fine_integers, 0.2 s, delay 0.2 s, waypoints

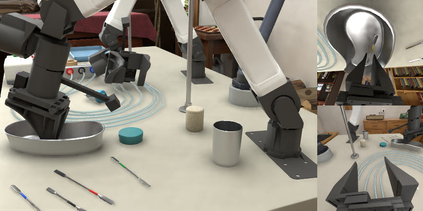R 297 -100 101, -17 97 -16, 96 20 18, 75. L 499 215 18, 34 -6 -94, 26 97 3, 18. Camera 401 846 303, -17 -93 -33, -98 18 0
29670,-10022,10090,-10715,-15484,-11352,7500,49920,21460,1845,3705,27648,-261,1762

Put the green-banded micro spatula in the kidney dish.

29682,-10027,10091,-10715,-15486,-11357,7500,49214,21642,1864,3748,27721,-281,1762
